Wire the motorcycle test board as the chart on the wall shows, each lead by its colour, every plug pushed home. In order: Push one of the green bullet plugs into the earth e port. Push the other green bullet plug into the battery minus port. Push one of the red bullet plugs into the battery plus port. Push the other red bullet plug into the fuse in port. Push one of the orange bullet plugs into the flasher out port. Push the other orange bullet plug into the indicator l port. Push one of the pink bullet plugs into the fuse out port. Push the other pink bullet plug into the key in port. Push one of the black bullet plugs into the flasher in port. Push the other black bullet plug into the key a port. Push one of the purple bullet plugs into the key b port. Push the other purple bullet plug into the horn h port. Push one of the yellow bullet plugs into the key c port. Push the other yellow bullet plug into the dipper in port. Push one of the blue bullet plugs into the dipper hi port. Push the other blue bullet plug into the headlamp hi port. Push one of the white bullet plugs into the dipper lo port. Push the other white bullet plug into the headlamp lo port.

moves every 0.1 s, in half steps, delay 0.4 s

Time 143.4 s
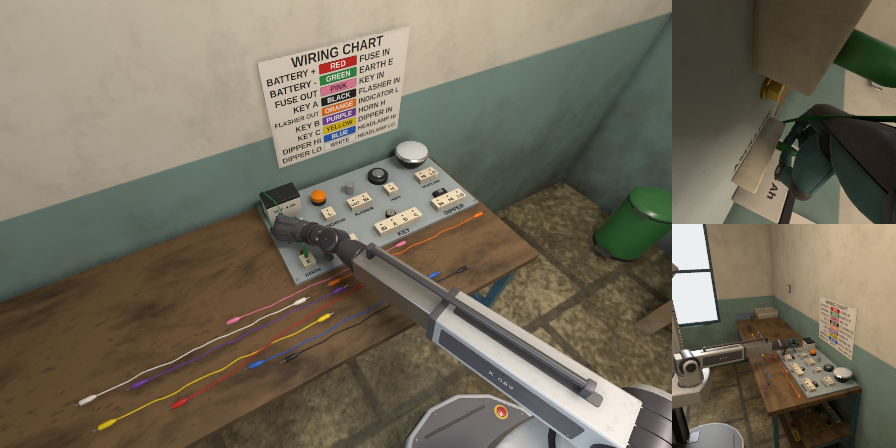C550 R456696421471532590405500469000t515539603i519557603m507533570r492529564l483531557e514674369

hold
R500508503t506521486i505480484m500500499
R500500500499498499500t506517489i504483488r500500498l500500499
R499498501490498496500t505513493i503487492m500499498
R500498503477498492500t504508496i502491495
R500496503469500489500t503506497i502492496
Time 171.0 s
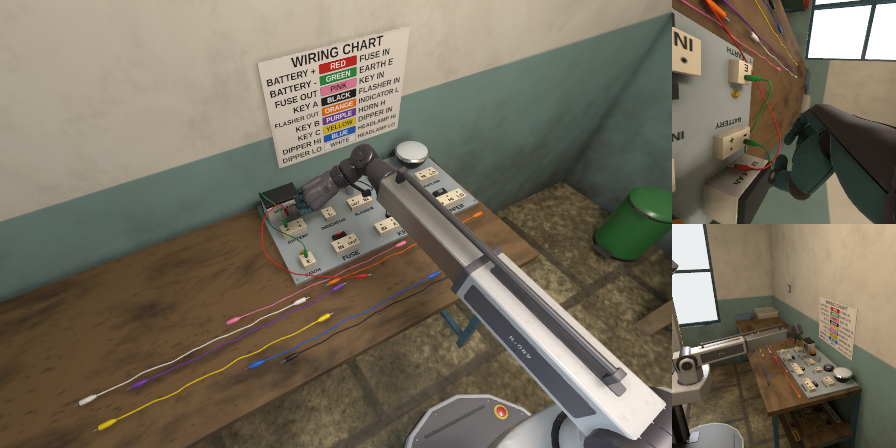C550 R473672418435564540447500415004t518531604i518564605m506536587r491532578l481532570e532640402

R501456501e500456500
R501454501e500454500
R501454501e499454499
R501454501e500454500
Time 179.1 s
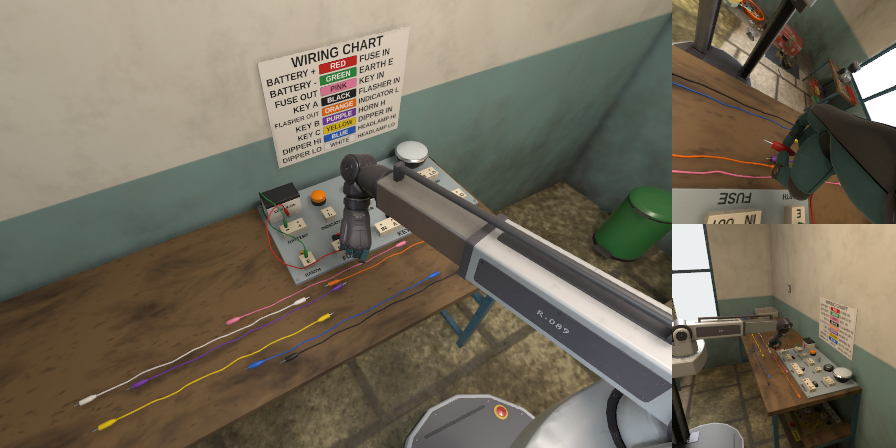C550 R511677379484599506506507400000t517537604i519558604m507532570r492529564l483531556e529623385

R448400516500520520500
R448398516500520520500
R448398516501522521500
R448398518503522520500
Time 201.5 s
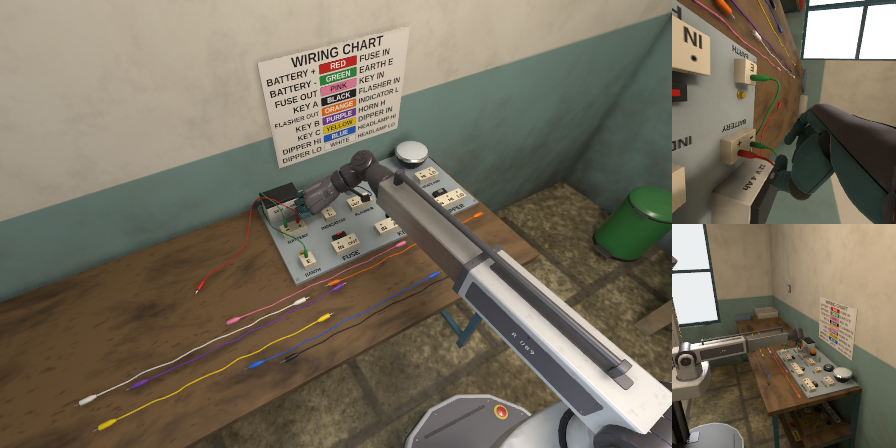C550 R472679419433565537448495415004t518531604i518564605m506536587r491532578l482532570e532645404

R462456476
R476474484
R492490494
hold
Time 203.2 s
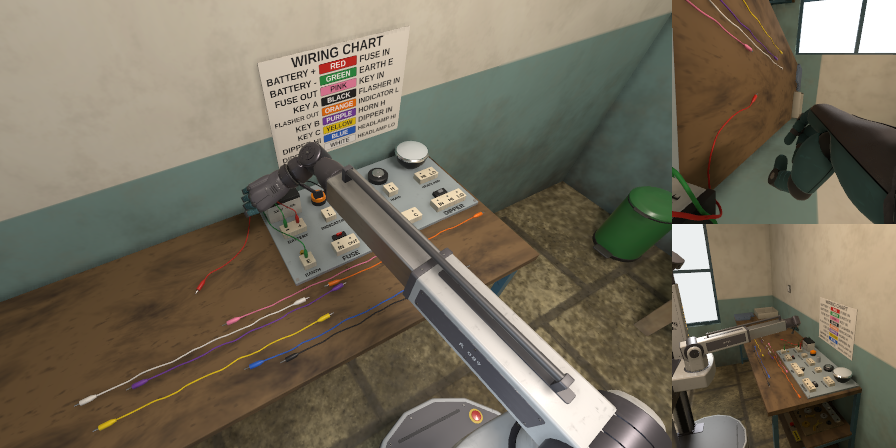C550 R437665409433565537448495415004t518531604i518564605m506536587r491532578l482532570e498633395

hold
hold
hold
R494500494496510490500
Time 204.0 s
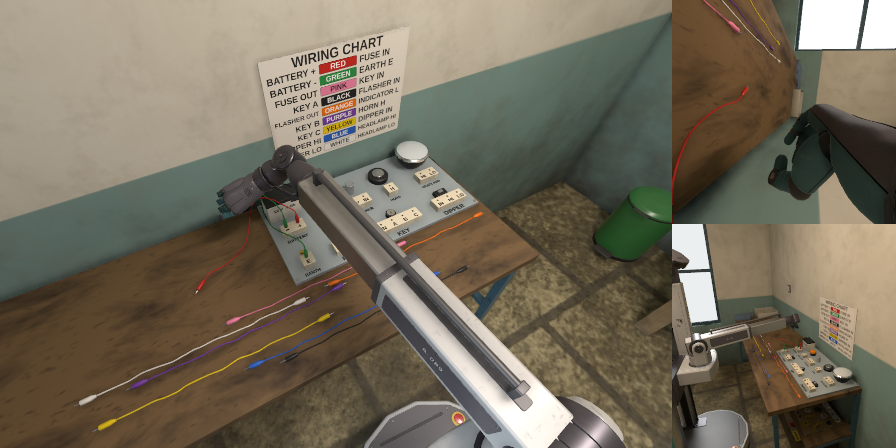C550 R424665407433564537448495415004t518531604i518564605m506536587r491532578l482532570e485633393

R482498479477540472500
R482504479476540473500
R480506477472540475500
R479510476470542476500
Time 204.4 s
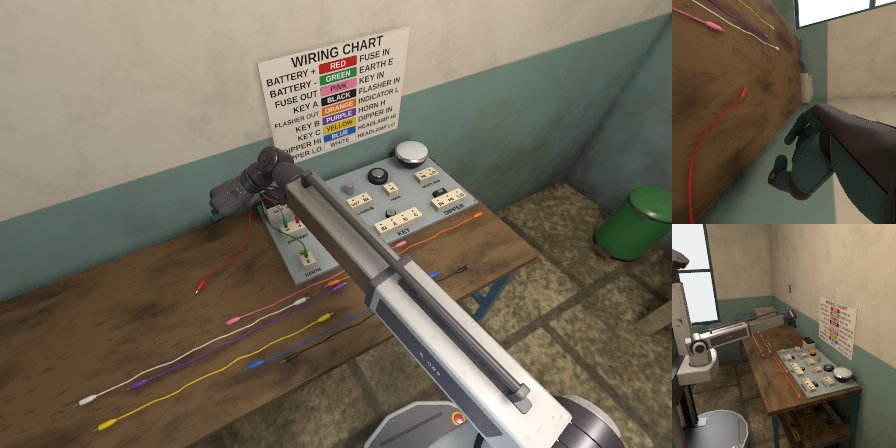C550 R422666404454578542430498428004t518531604i518564605m506536587r491532578l482532570e478628386

R477514475469542480500
R479520473467542482500
R480526475466542483500
R477536475465542487500
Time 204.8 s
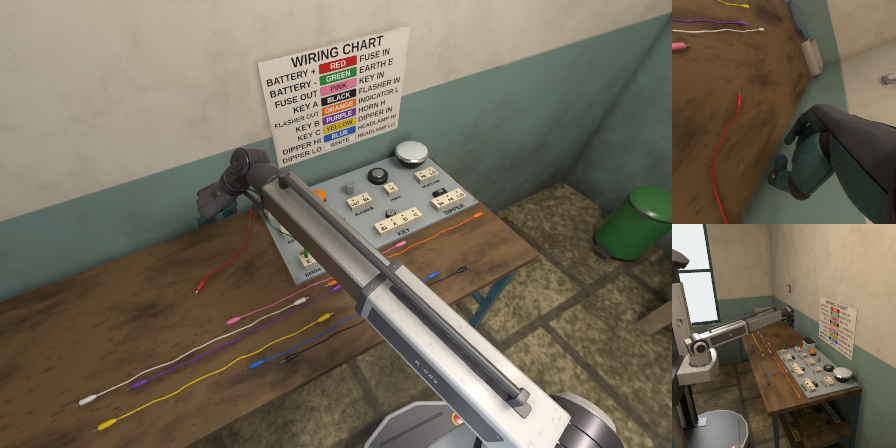C550 R418667398483592535413503451004t518531604i518564605m506536587r491532578l482532570e466623380

R477546475465544490500
R480562475463544494500
R480574475465544496500
R477584472466540497500
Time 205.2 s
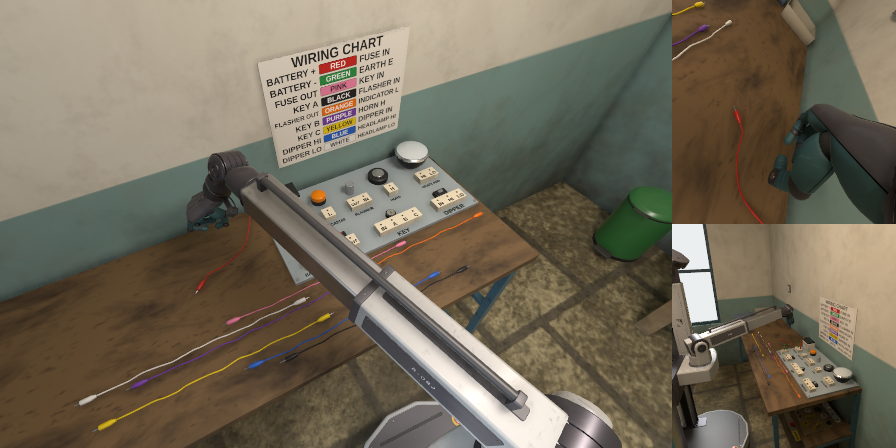C550 R414672392505599513402508480004t518531604i518564605m506536587r491532578l482532570e456623378

R476586470470536501500
R482574473479526501500
R486556480487516501500
R491534489
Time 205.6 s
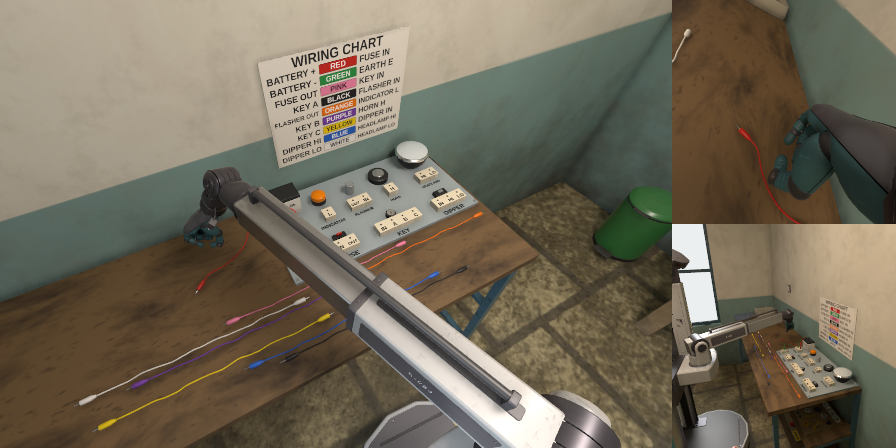C550 R410682386510599487401511506004t518531604i518564605m506536587r491532578l482532570e451635378

R499514496499502501500
R500504500499502501500
hold
R501500501500500500500
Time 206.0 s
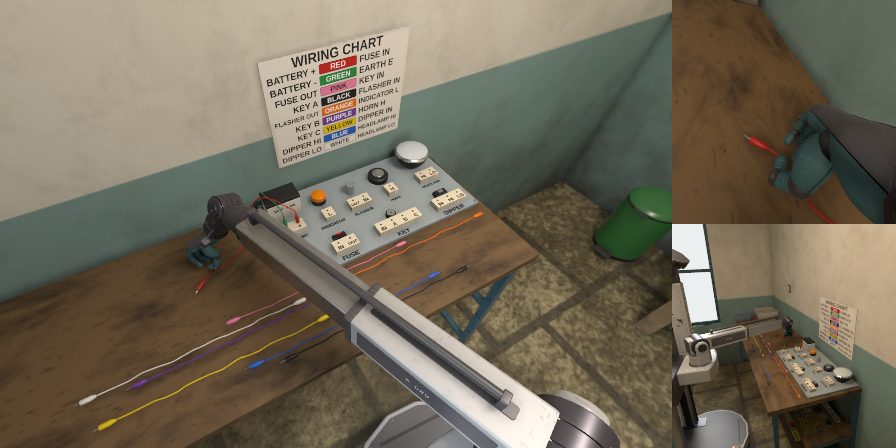C550 R405700379505594466405515527004t518531604i518564605m506536587r491532578l482532570e449650376

hold
hold
hold
R493510482501500504500
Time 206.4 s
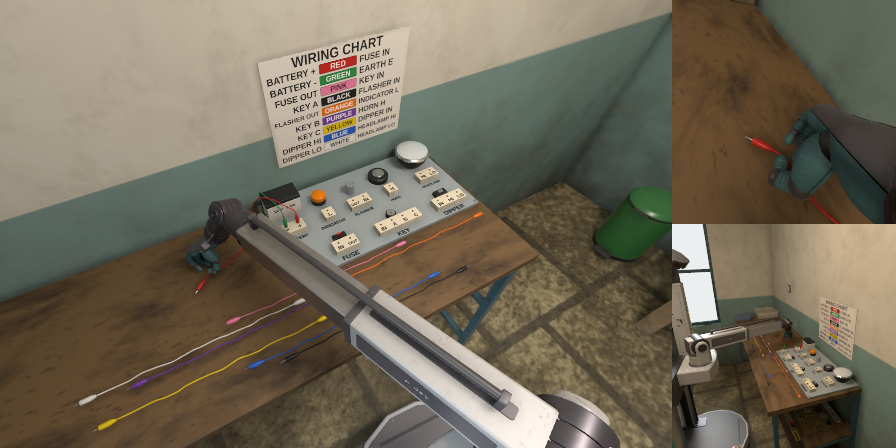C550 R404702378504593465405515528004t518531604i518564605m506536587r491532578l482532570e448652375

R484520462503502508500
R484532462503502508500
R490536476501502507500
R496532490
R500522497
Rt500502500i500500502
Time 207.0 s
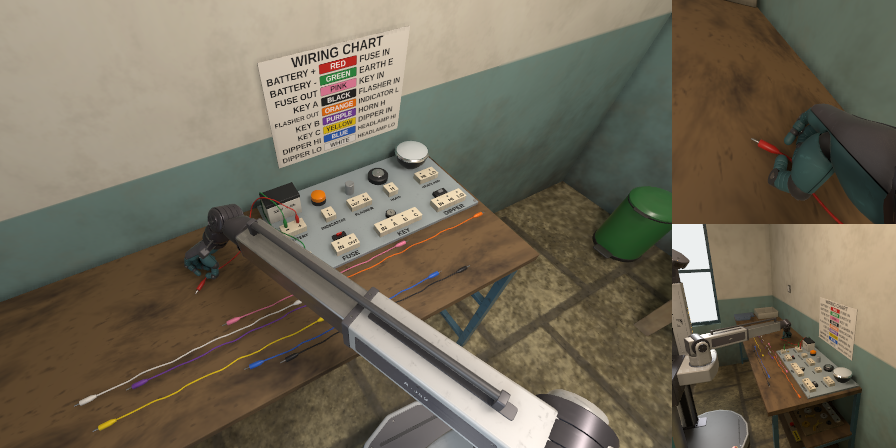C550 R402705374501594466405512529004t518531604i518564605m506536587r491532578l482532570e448655371

R503516500t500505500i500498502
hold
Ri500498502
Rt500504501i500498502
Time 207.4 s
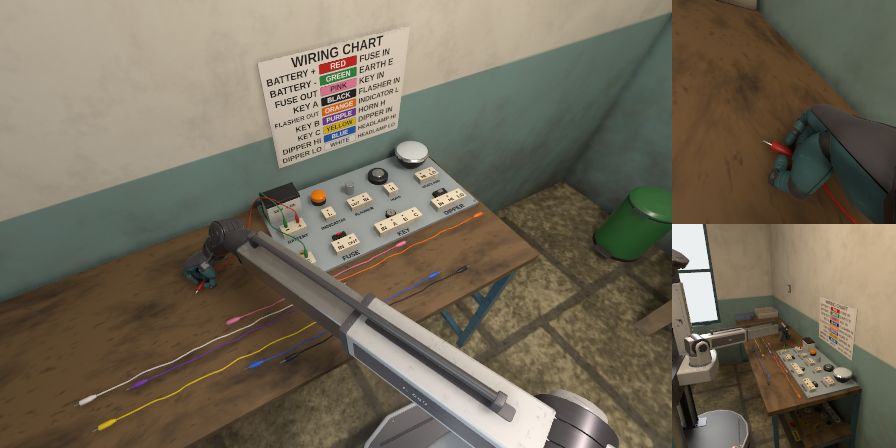C550 R400710371498594467405508530003t518531604i519562602m506536587r491532578l482532570e448660368

Ri500498502
Rt499500501i499501502
Rt500502499i500499500m500499497r500499496l501500498
Rt499503499i500498500m500498496l502499496
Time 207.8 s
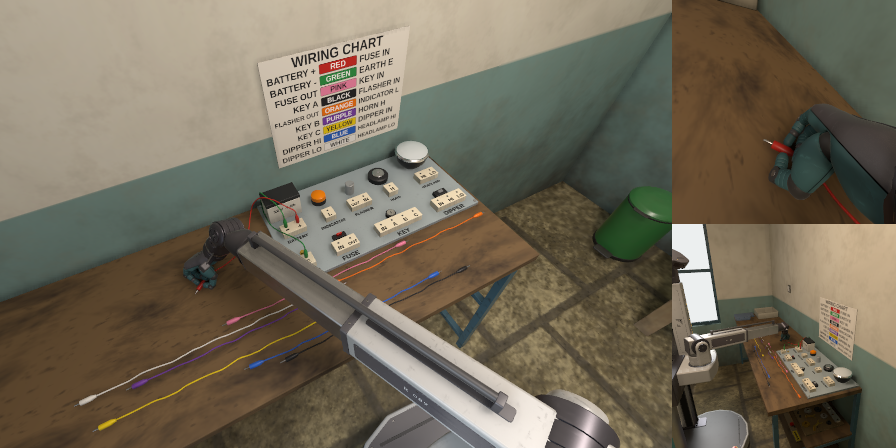C550 R400710371498594467405508530000t518533603i519559602m506536587r491532578l482532570e448660367

Rt499504499i500497500m500498496r500499496
Rt499503500m500498496r500499496l502499496
Rm500498496r500499496l501499496
Rm500499496r500499496l501499496
R501512501t499503499i500496500m500499496r500499496l501499496
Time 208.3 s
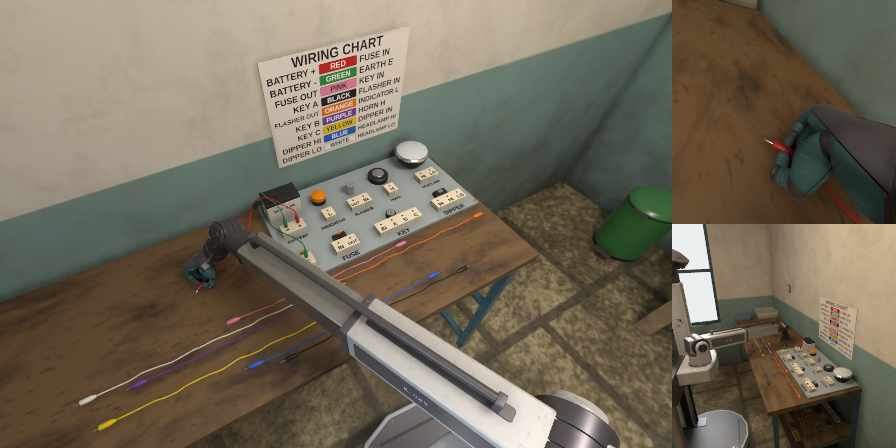C550 R400710371498594467405508530000t519536602i519558601m506535585r491531576l482532568e448661367

R501504501t499506497i501493497m500499496r500499496l501500497
R501494501t500507497i502492497m500499496r500499496
R504478501501498499500t500507496i502491496m500499496r500499496l500501498
R508462503504496499500t501509495i502490495m500499496r500500496
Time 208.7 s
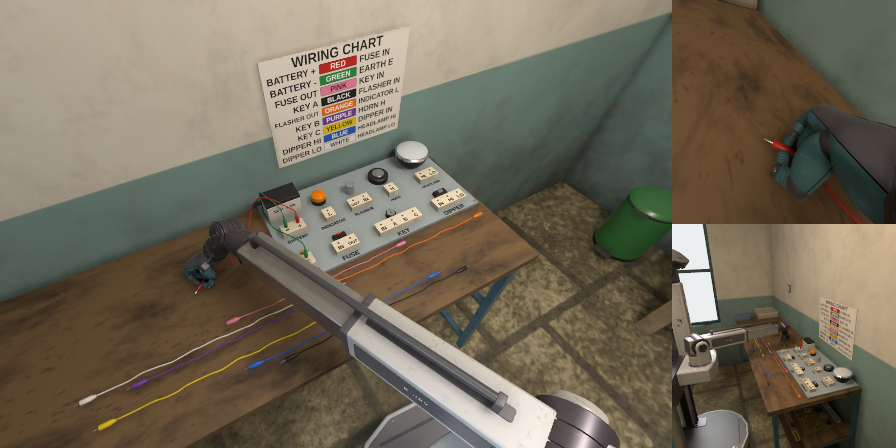C550 R400710371498594467405508530000t519537602i519558602m507533580r492530572l483530563e448660367

R520438508511490497500t500506496i500493496m500500496r500500496l500501498
R531420514520484497500t500504498i498496498r500500496
R547404518525480497500m500501498
R558398521531476497500t501505497i500495498
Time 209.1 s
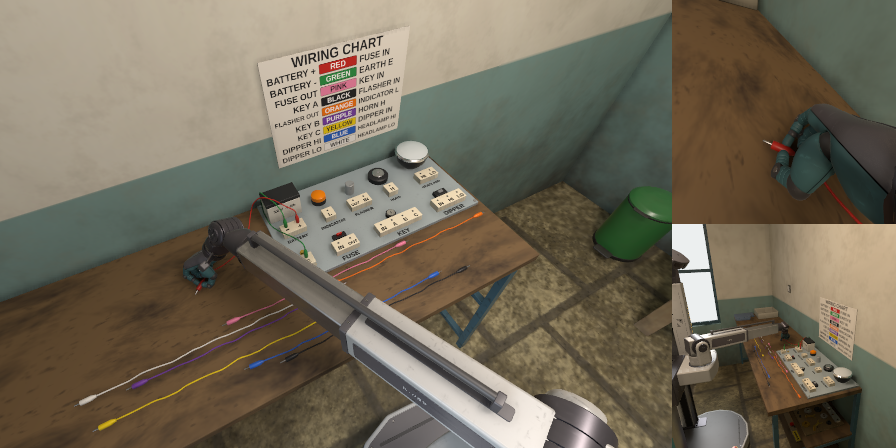C550 R401708371499594467405509529000t518537604i521557603m507532575r492529568l484530559e449658367

R568402525534472497500t501506496i501494497m500500499
R574408528537472497500t501507495i502493496
R586422532537472500500t501508495i502492495
R598440535535472501500t501509494i502491494
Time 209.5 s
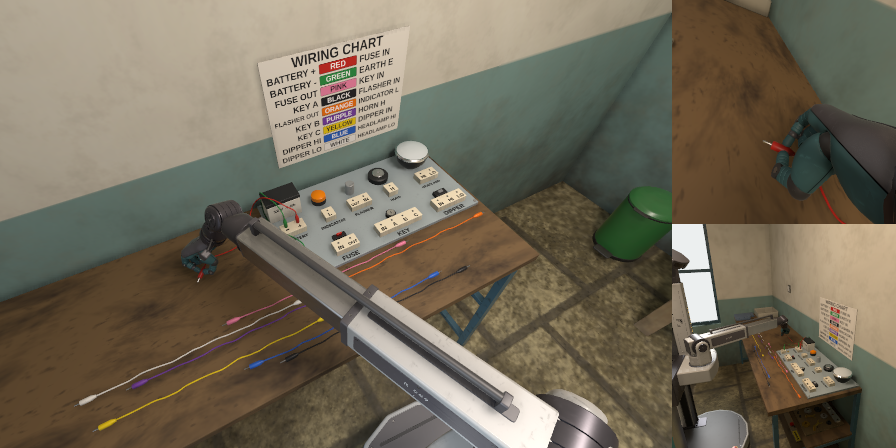C550 R407692373503598480402507520000t518537604i519557603m507532571r492529565l483531557e453643366

R608460539534474503500t501510494i501490494
R613478542531478503500
R613492542528480506500
R613498542527480507500
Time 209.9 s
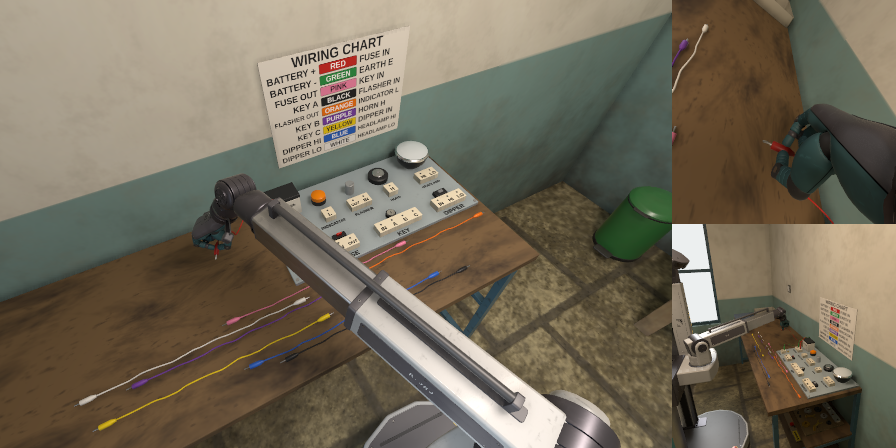C550 R423673380505600508400505502000t518537604i520557603m507532570r492528564l483531557e467625363

R615500544527480507500
R616500545527480507500i500493496
R616500542527480507500t501506496i499496498r500500498
R616502542525480508500t501505496
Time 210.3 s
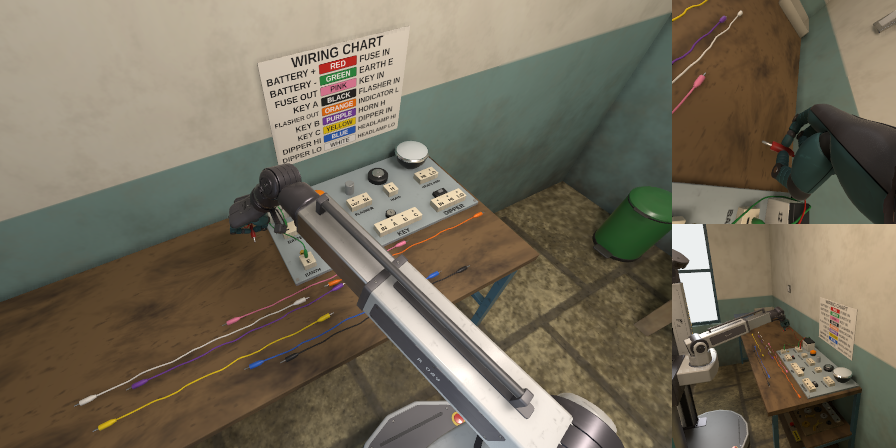C550 R446667389499595532401503485000t518537604i521556603m507532570r492528564l483531557e490622363

R615510544525480511500t502505496i500496498
R608524539525480511500t501506496i501495497
R588554531525480511500t501505497
R559578523523482511500
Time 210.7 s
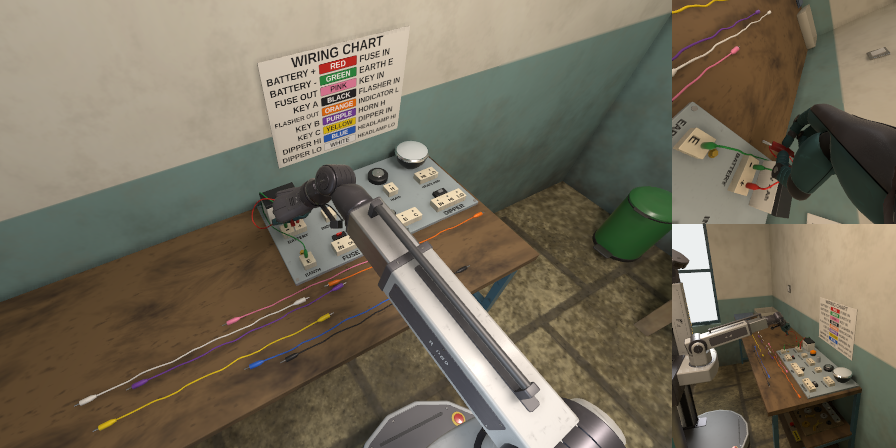C550 R471667398487586549404502471000t518537604i520556603m507532570r492528564l483531557e516626364

R530584513516488507500
R508574506
R501552501503500500500t500506496
R500528500t500507495i501493496
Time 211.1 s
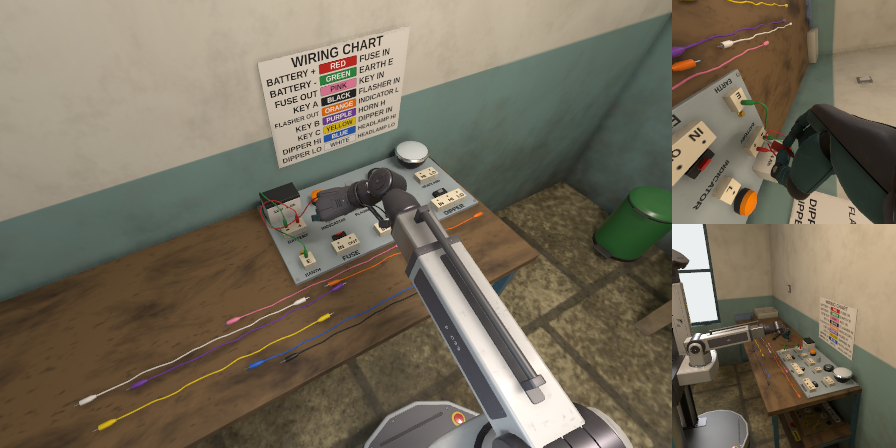C550 R492672406471574561410500457000t519537604i519557603m507532570r492528564l483531556e540635367

R500516500t500506496i501494497
R501510501t501504497i501496498
R501506501
hold
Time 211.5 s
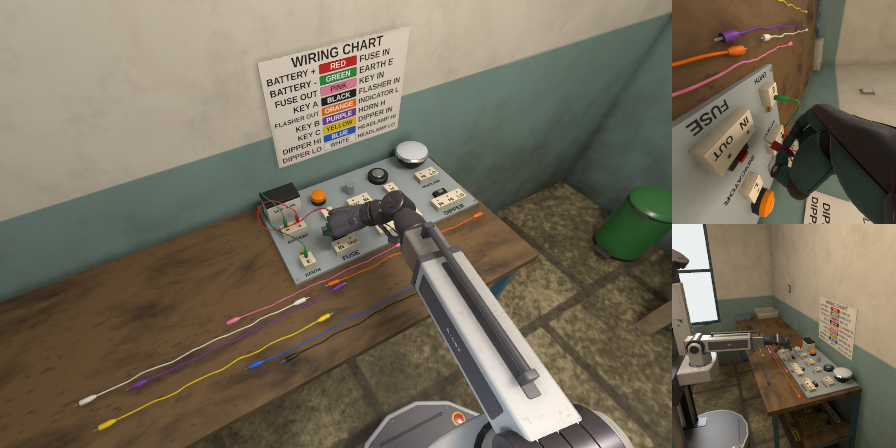C550 R496686408465568565412500452000t519537604i519557603m507532570r492528564l483531556e545650368

hold
hold
R496510501499500499500
R493520501
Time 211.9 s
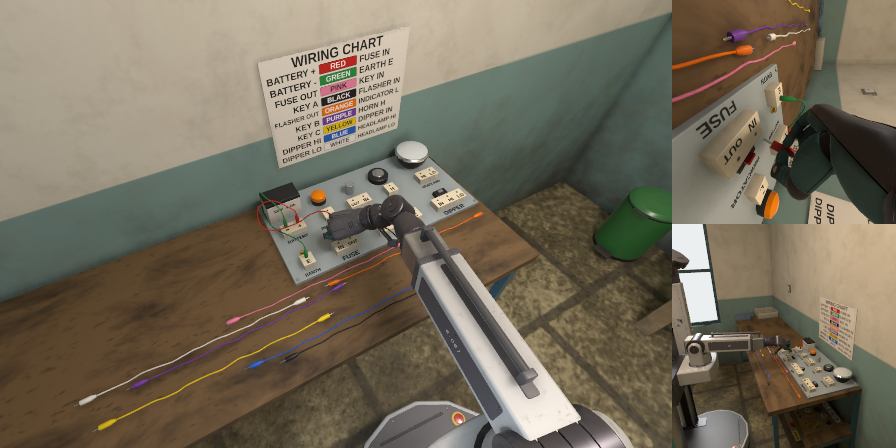C550 R496689408465567565412500452000t519537604i519557603m507532570r492528564l483531556e545652367

R496518501
R500512500
R500506500
hold
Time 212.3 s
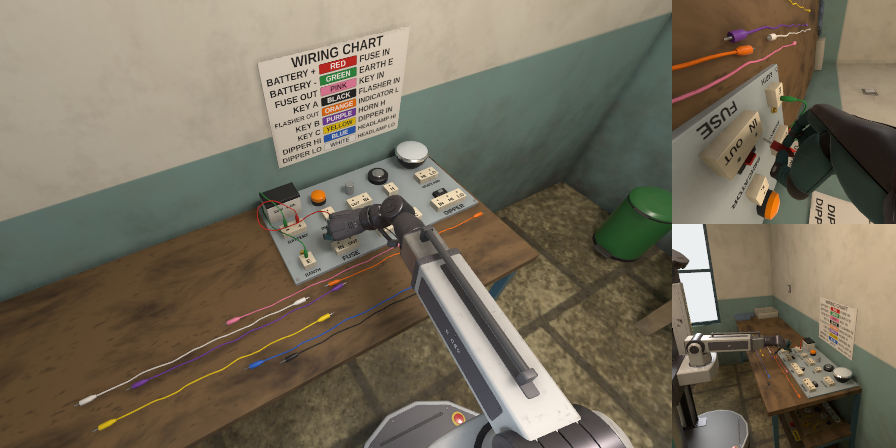C550 R496690408465567565412500453000t519537604i519557603m507532570r492528564l483531556e544652367

Rt500504498i501495497
Rt500505497i501494496
Rt500507496i501493495
Ri501492495
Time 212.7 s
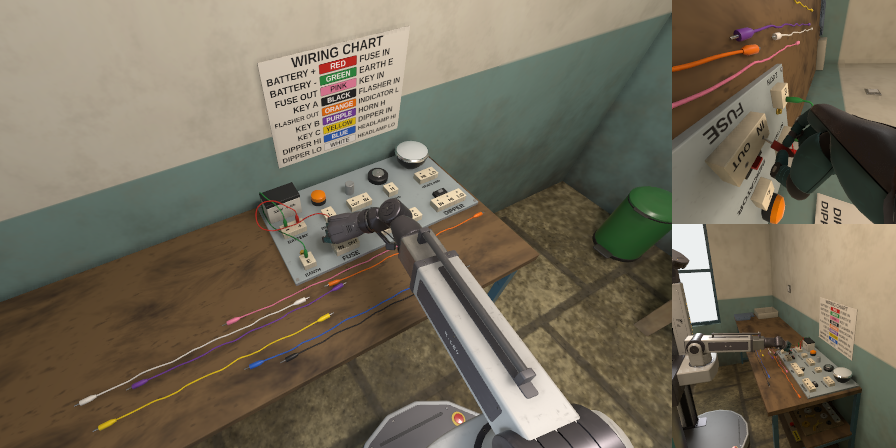C550 R495693408466568565412501453000t519537604i519557603m507532570r492528564l483531556e544655367

Rt500504498i501495498
Ri501496498
hold
hold
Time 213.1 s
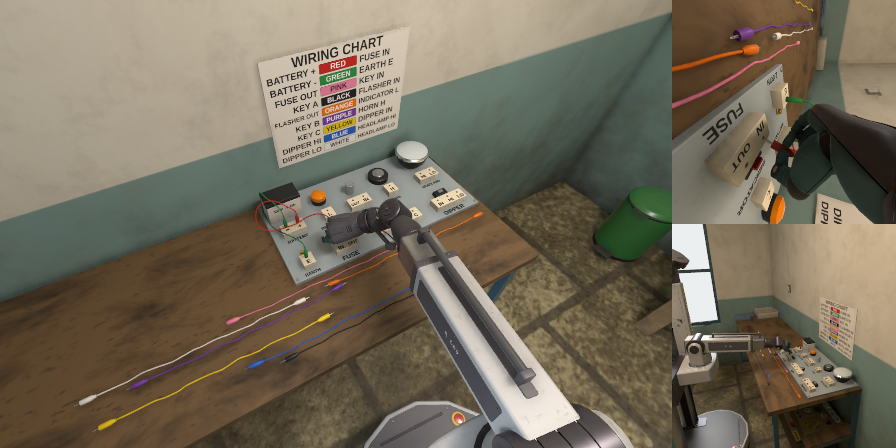C550 R495693408466568565412501452000t519537604i519557603m507532570r492528564l483531556e543655367

hold
R501502504
hold
R501502501
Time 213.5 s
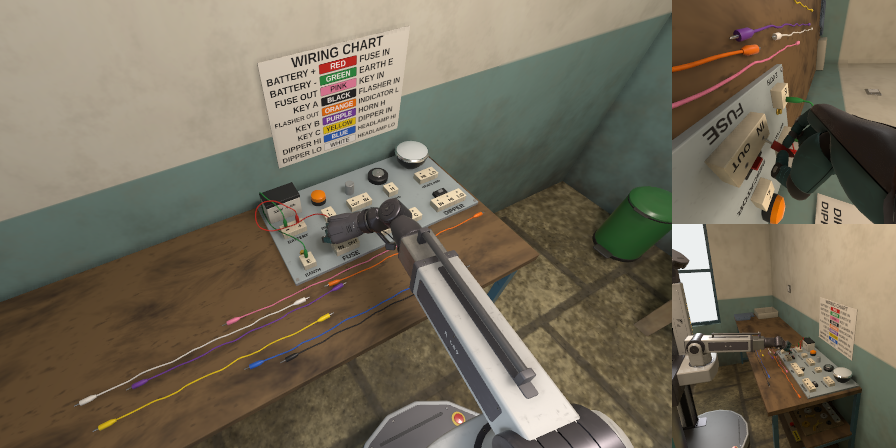C550 R495693408466568565412501453000t518537604i519557603m507532570r492528564l483531556e543655367

hold
hold
Rt501506497i501494497
R501500501506498503500t501506496
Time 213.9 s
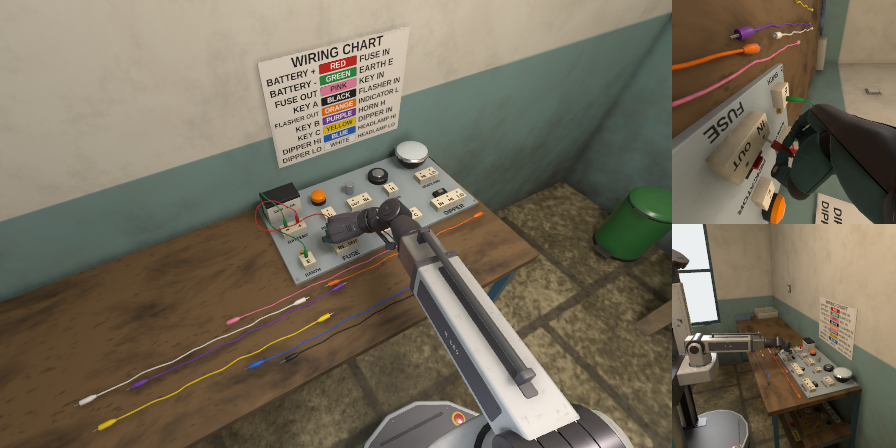C550 R495693408466568565412501453000t518537604i519557603m507532570r492528564l483531556e543655368

R503496497516498510500t501507496i501493496
R504496496518500513500
R504498496t501506497i501495497
R503502500t500504498i500497499m500500501l501500501
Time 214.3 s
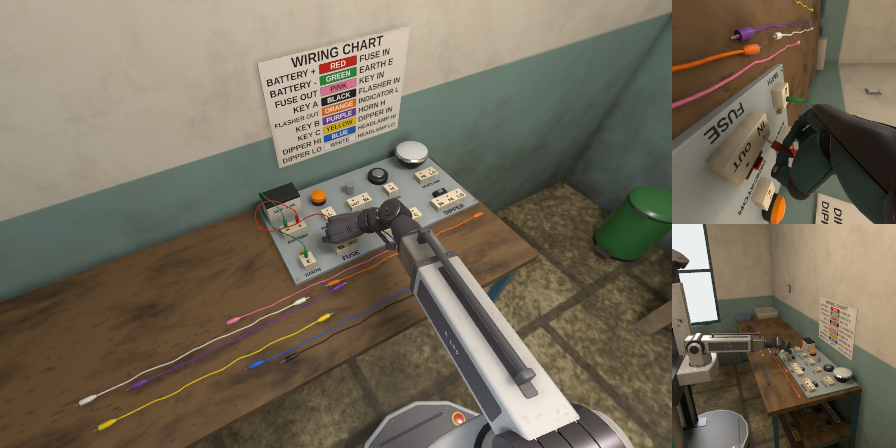C550 R495693408465568565412501452000t518537604i520556603m507532570r492528564l483531556e544655368

R501506501t500503498i500498499m500501503r499501501l501500503
R501506499507500504500m500501505r499501503l501500505
R503502494518500510500m500501506r499501504l500500506
R506500494521500513500
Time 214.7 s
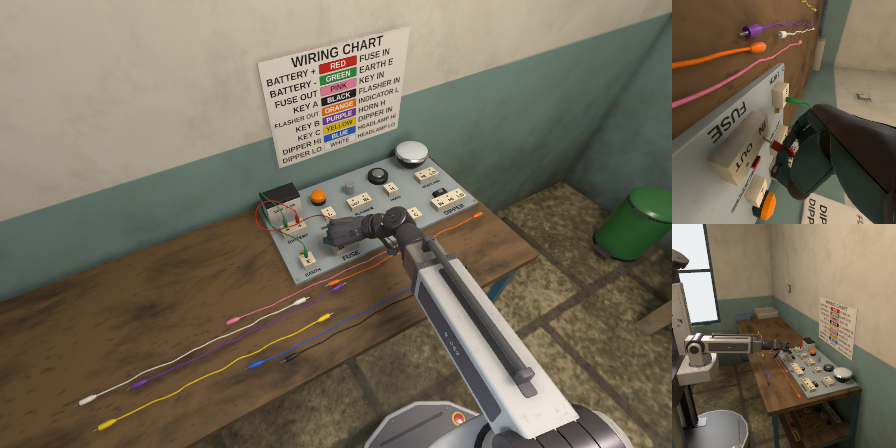C550 R496692407461559571412500452000t519537604i519556603m507532570r492528564l483531556e546657364

R506500494520500511500
R506500494516500507500
R504500493
R504500493501500501500
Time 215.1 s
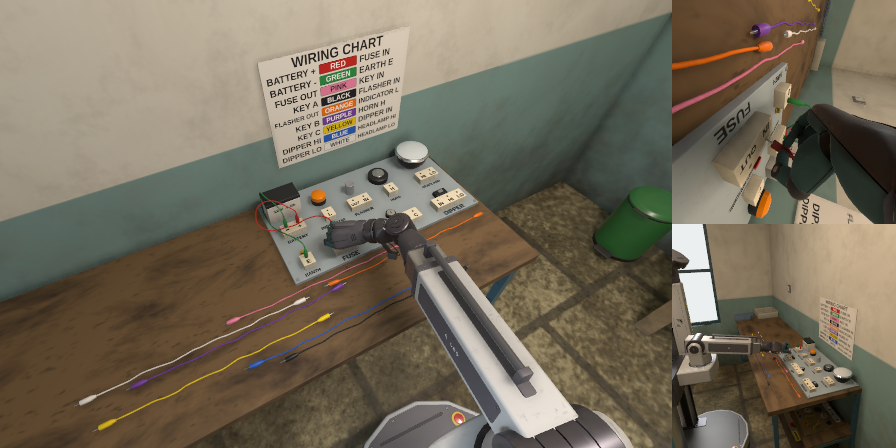C550 R496693406459551575412500452000t518537604i519557603m507533575r492529569l483531561e547660361

R504500493
hold
Rt501502499m500500502r501500500l501500502
hold
